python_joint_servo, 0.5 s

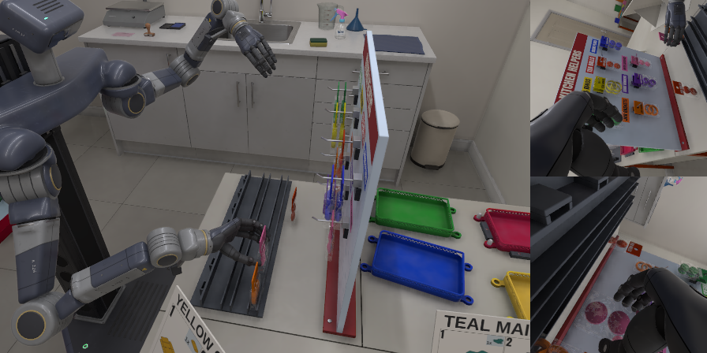R joints 63 40 -77 106 55 -39 -90, 579 -139 103, 93 -4 -38, 4 100 0, 53, tips 15 13 125, 21 80 126, 4 81 125, -13 80 122, -27 80 109. L joints 71 91 -40 82 -70 85 120, 501 341 382, 60 0 -80, -30 93 -22, 64, tips 15 -7 125, 21 -86 126, 4 -86 125, -12 -86 122, -27 -89 109. Torso joints 450. Base. Camera 705 -726 788, -15 78 -60, 98 18 0
right.servo_j([1.091, 0.694, -1.343, 1.847, 0.965, -0.675, -1.565])
right.gripper.move(0.053)
right.move_thumb(0.015, 0.013, 0.125)
right.move_index(0.021, 0.080, 0.126)
right.move_middle(0.004, 0.081, 0.125)
right.move_ring(-0.013, 0.080, 0.122)
right.move_little(-0.027, 0.080, 0.109)
left.servo_j([1.237, 1.591, -0.690, 1.435, -1.227, 1.490, 2.090])
left.gripper.move(0.064)
left.move_thumb(0.015, -0.007, 0.125)
left.move_index(0.021, -0.086, 0.126)
left.move_middle(0.004, -0.086, 0.125)
left.move_ring(-0.012, -0.086, 0.122)
left.move_little(-0.027, -0.089, 0.109)
torso.move(0.450)
base.move(0.000, 0.000, 0.000)

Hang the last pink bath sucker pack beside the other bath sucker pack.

right.servo_j([0.779, 0.999, -1.110, 1.608, 1.109, -0.715, -1.481])
right.gripper.move(0.038)
right.move_thumb(0.015, 0.019, 0.125)
right.move_index(0.021, 0.077, 0.126)
right.move_middle(0.004, 0.080, 0.126)
right.move_ring(-0.013, 0.079, 0.122)
right.move_little(-0.027, 0.081, 0.109)
left.servo_j([1.238, 1.591, -0.689, 1.436, -1.227, 1.490, 2.090])
left.gripper.move(0.063)
left.move_middle(0.004, -0.085, 0.125)
left.move_ring(-0.012, -0.087, 0.122)
